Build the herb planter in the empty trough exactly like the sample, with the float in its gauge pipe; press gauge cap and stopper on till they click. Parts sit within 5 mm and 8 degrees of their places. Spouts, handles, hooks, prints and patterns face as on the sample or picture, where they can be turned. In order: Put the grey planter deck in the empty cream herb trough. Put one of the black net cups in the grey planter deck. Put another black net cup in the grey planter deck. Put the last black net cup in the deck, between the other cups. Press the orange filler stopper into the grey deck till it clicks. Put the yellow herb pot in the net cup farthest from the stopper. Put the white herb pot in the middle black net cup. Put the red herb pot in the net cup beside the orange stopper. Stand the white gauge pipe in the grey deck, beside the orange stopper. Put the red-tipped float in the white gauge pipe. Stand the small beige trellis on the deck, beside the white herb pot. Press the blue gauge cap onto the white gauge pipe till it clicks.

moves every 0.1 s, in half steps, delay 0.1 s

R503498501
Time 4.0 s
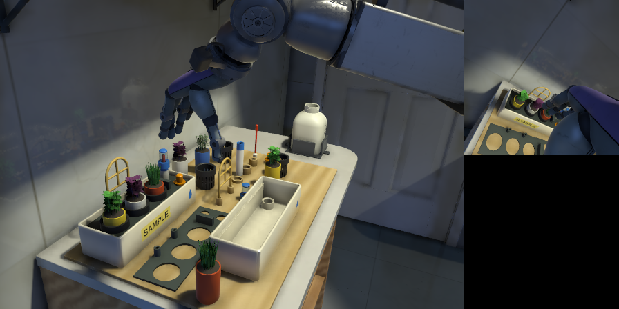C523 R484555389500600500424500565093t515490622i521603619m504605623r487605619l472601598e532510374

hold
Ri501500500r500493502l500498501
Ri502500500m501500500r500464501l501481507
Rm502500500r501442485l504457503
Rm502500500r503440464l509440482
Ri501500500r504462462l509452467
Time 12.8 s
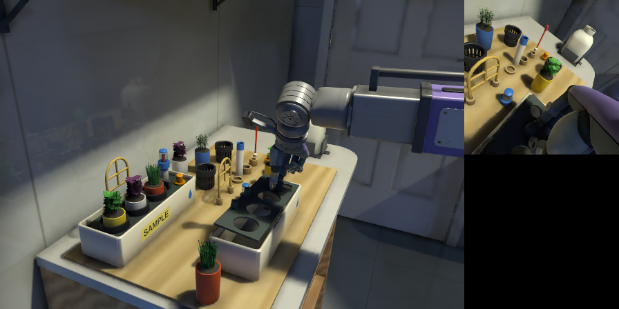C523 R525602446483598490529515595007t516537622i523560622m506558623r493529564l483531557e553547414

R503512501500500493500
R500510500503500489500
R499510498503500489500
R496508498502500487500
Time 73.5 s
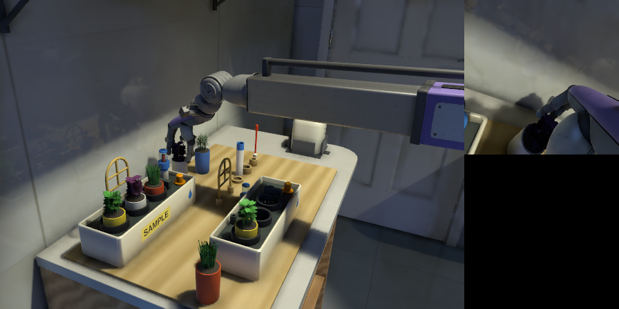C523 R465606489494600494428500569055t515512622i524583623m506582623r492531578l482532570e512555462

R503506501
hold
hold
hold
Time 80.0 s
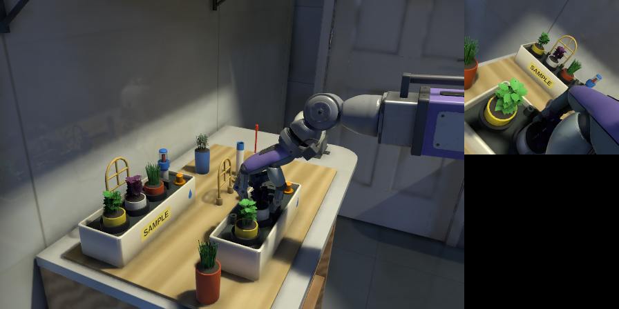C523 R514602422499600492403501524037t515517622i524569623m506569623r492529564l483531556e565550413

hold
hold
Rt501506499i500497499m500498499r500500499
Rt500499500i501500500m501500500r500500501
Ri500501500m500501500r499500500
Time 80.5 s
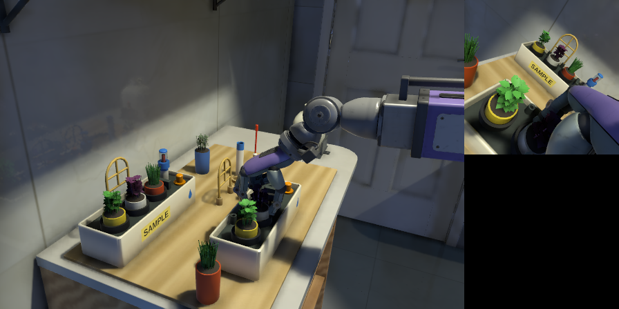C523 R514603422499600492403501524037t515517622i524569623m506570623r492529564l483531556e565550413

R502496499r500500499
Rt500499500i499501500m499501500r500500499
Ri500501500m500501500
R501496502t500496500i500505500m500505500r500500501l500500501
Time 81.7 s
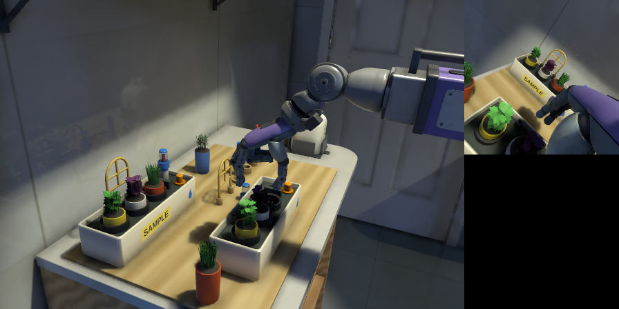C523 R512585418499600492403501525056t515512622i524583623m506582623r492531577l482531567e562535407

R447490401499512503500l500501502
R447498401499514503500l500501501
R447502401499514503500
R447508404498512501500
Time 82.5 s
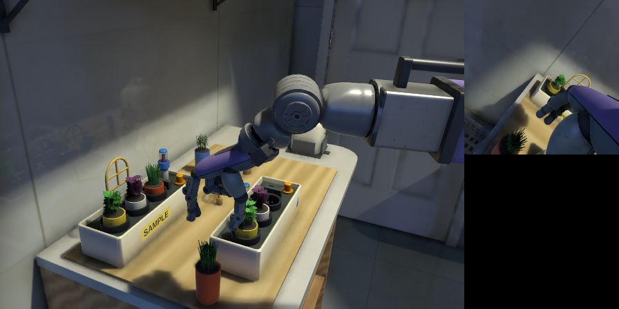C523 R492587383496600493408500540055t515512622i524583623m506582623r492531578l482532570e546539377

R501510497498500501500
hold
hold
R501504502
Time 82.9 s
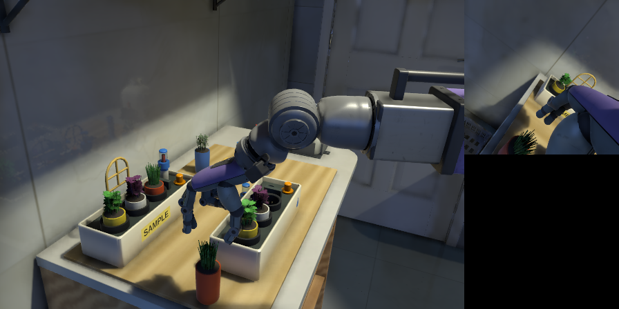C523 R492590382496600492408500540055t515512622i524583623m506582623r492531578l482532570e546540377

R500514500
R502528499499500498500
R502542499
R503552501
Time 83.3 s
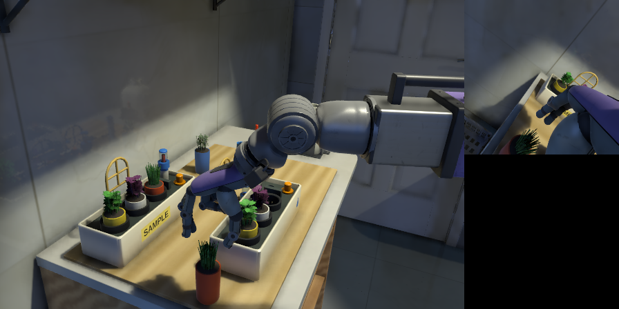C523 R492593382496600492408500540055t515512622i524583623m506582623r492531578l482532570e546543377

R501556502
R501552502
R503542501
R503528501
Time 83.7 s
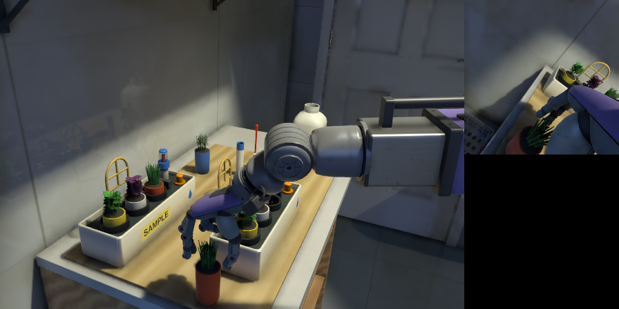C523 R492604382497600492408501540055t515512622i524583623m506582623r492531578l482532570e545552377

R503516501
R501506502
hold
hold
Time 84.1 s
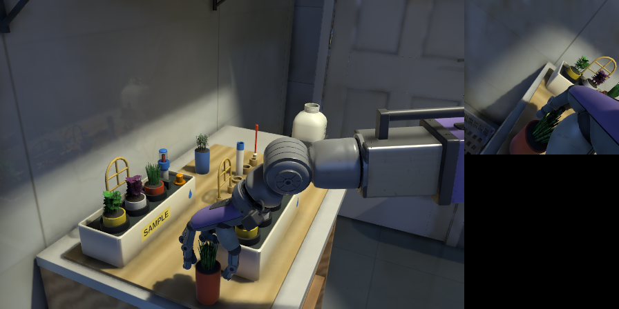C523 R492608382497600492408500540055t515512622i524583623m506582623r492531578l482532570e545555377

hold
Rt500504500i500499500m501496500
R502498499t500505500i500498500m501495500
Rm500495500
Ri500497500m500494500
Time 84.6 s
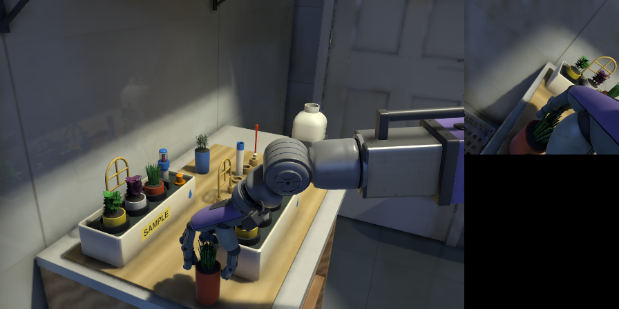C523 R492608382497600492408500540049t515516622i524582623m507578623r492531578l482532570e545555377

Rm500494500
Rt500501500i500498500m500494500
Rt500502500i500498500m500494500
R503498501t500498500i500498500m500499500
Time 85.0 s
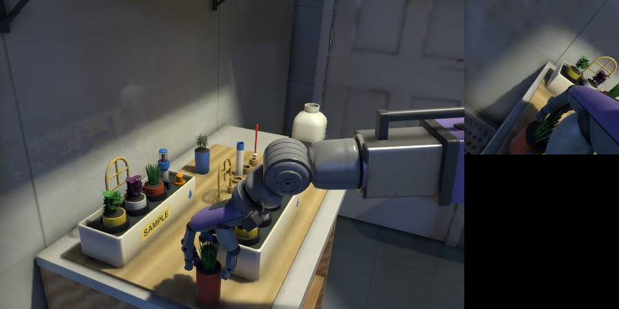C523 R492608382497600492408500540044t515517622i524579623m506572623r492531578l482532570e545555377

Ri500497500
Ri500494500
Ri500493500
Ri500493500
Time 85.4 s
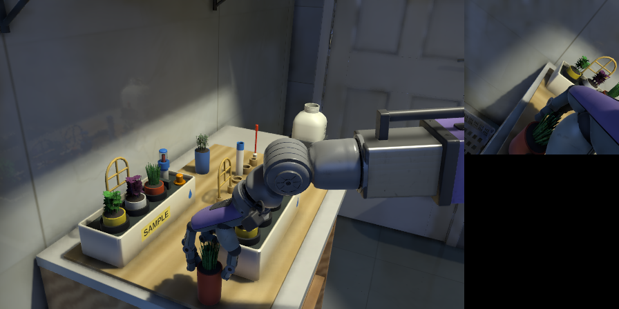C523 R492608382497600492408500540043t515515622i524574623m506572623r492531578l482532570e546555377

Ri500492500
Ri500492500
Rt500507499i499497499m500496499
Rt501514498i499497499m500494498r500499496l501499497
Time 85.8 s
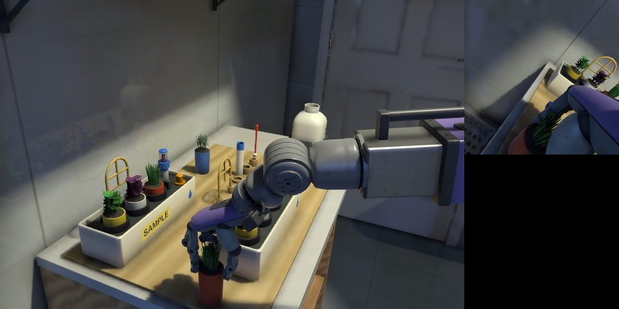C523 R492608382497600492408500540041t515514622i524567624m506572623r492531578l482532570e546555377

Rt502517497i499496499m500493498
Ri499493498r500499496l502499496
R501488502t502515497i499490498m499492498r500499496l502500496
R503470501t501515497r500499496l502500496
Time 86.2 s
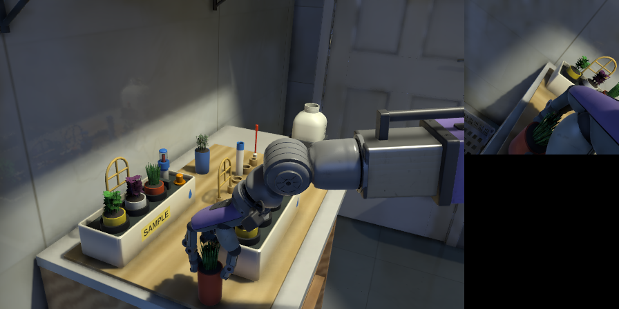C523 R492608382497600492408500540037t515517622i524569623m506570623r492530574l483531565e545555377

R504444502r500499496l501499496
R505418504t501516497m500493498r500499496l500499496
R506400510t501517497r500499496l500499496
R511392519r500499496
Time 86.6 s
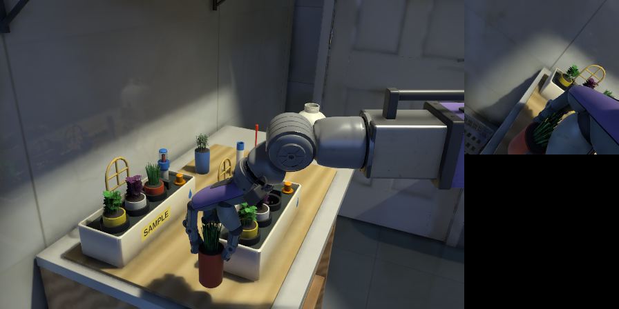C523 R492596382497600492408500540037t515517622i524568623m506569623r492529570l483530561e546547377

R518392529r500499496l501501498
R525398541m500492498r500500496
R532412558
R542432573
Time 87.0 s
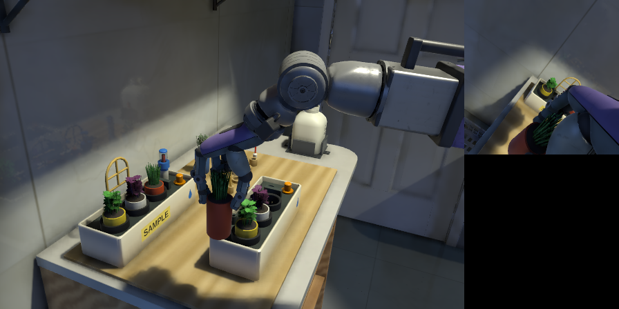C523 R497574390497600492408500540037t515517622i524568623m507569623r492528566l484531557e550527384

R548454588r500500497l500500499
R552474595
R554488598
R555496600
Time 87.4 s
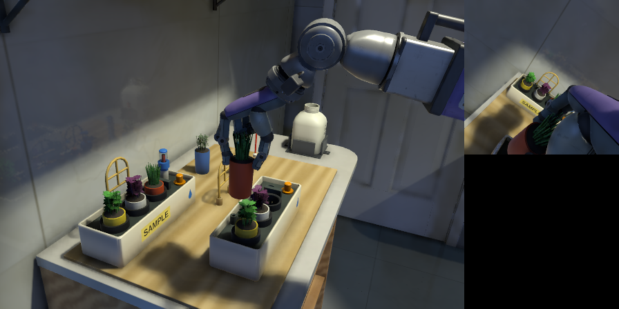C523 R505567406497600492408500540037t515517622i524568623m507569623r492528564l483531556e557522394

R555500600
R555500600
R555506595
R552520590
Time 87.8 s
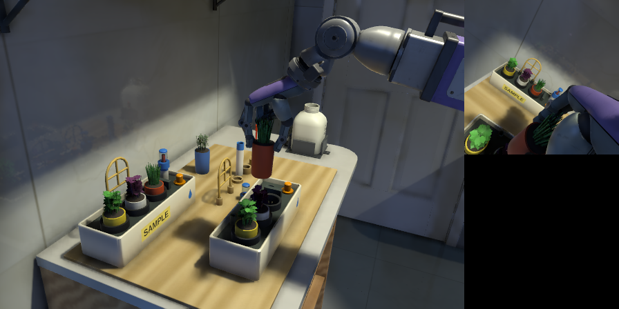C523 R517568428497600491408500540037t515517622i524568623m507569623r492528564l483531556e568523414

R539546568
R519574535
R506582510
R503568501t503517496l500500501
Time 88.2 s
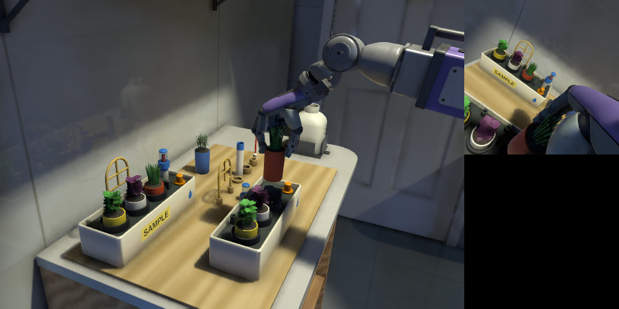C523 R522579437497600491408500540037t514517622i524568623m507569623r492528564l483531556e572529421

R502542499
hold
R502502499
hold
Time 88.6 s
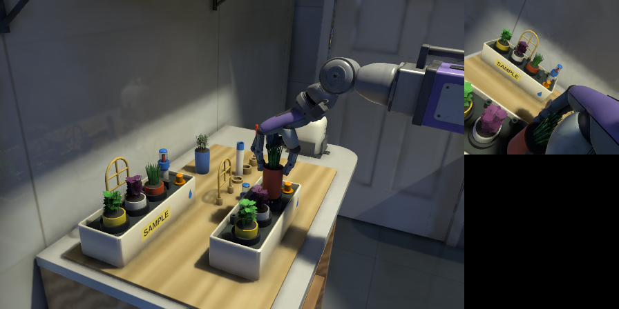C523 R522586437497600492408500540037t516517622i524568623m507569623r492528564l483531556e572538421

hold
R498506501503500498500
R495518503505500497500
R497532502505500497500t501516497
R498540501
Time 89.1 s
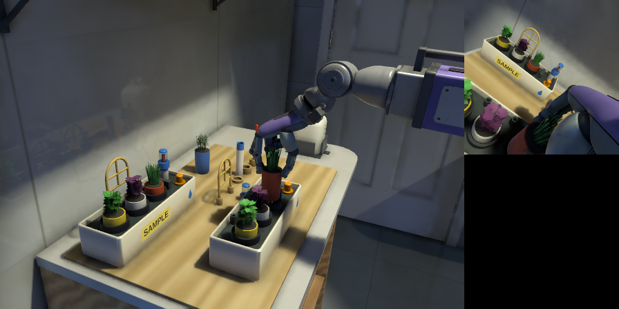C523 R521589437498600494408501540037t516517622i524568623m507569623r492528564l483531556e571539420

R502542499
R503542501
R503538501
R503534501
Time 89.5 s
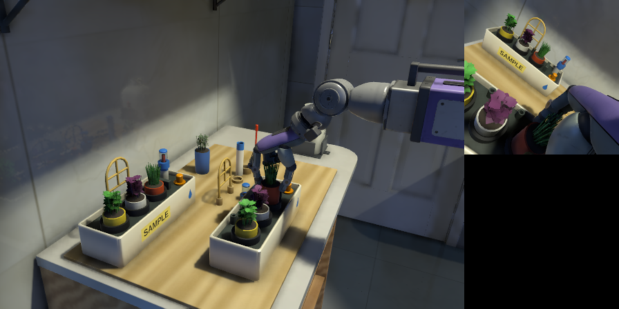C523 R521599437499600495408501540037t516517622i524568623m507569623r492528564l483531556e570547420

R502524499
R503516501
R501506502
hold
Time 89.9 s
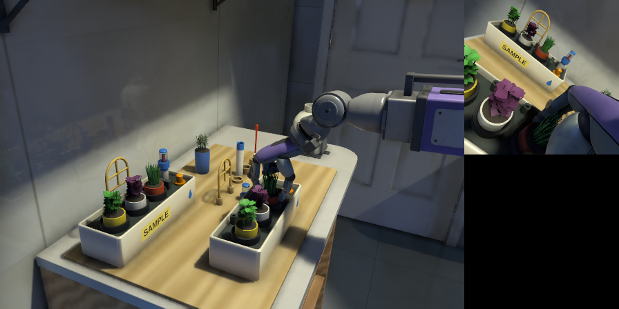C523 R521603437499600495408501540037t516517622i524568623m507569623r492528564l483531556e570550420

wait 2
Rt500508499i499495500m500496499
R502498499t500501500i500501500m500499500r500500501
Rt500499500m500501500r500500501
Ri500501500m500501500r500500499
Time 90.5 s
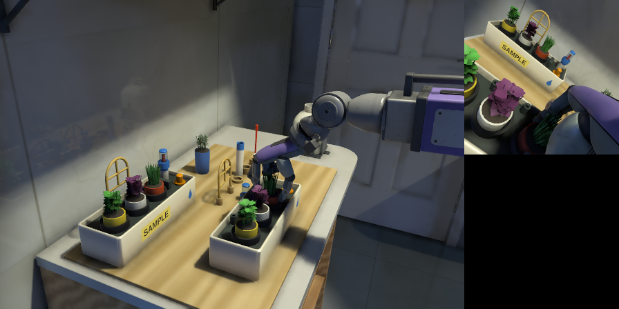C523 R521603437499600495408501540038t516516622i524569624m507569623r492528564l483531556e570550420

R503498501t500499500i500503500m500501500r500500499
Ri500504500m500501500
R503496501t500496499i500504499m500506499r500500501
R501492502t500494499i500510499m500511499r499501505l500500502
R501476502t500496500i500508499m500509500r499501505l500500508
